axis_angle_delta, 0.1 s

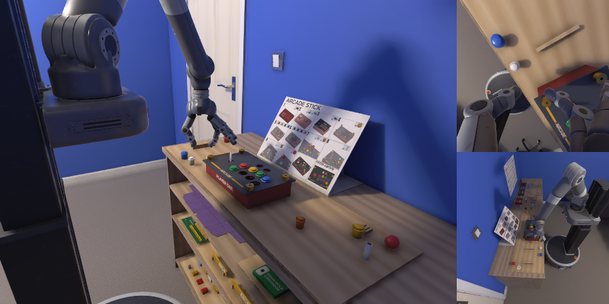R 444 226 125, 0 0 -100, 83 -56 0, 45, tips 0 -35 176, 30 124 157, 0 33 178, -30 125 157. Base. Camera -5 -688 477, 49 79 -36, 85 -53 1

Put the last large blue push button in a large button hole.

position: -1.0 5.6 -0.3; rotation: 0.00 0.00 1.00 19.0; gripper: 4.5; thumb: 0.0 0.0 0.0; index: 0.0 0.0 0.0; middle: 0.0 0.1 0.0; ring: 0.0 0.0 0.0
base: 0.0 0.0 0.0
